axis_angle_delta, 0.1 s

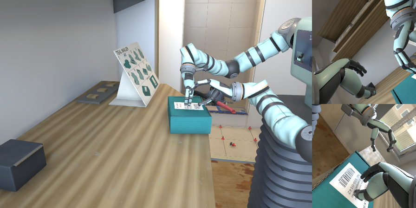R 500 1 89, 7 1 -100, -4 100 1, 31, tips 12 17 104, 18 61 105, 4 60 105. L 472 135 153, 80 2 -60, -60 -11 -79, 43, tips 13 -12 105, 18 -67 106, 4 -68 105. Base. Camera 503 919 416, 13 -93 -35, -99 -14 0

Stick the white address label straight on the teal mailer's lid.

right position: -0.2 0.1 -1.0; rotation: -0.06 0.86 0.50 0.3; gripper: 3.0; thumb: 0.0 0.0 0.0; index: 0.0 0.0 0.0; middle: 0.0 0.0 0.0
left position: 1.7 4.7 0.2; rotation: 0.49 0.51 -0.71 7.1; gripper: 4.4; thumb: 0.0 0.0 0.0; index: 0.0 0.0 0.0; middle: 0.0 0.0 0.0
base: 0.0 0.0 0.0
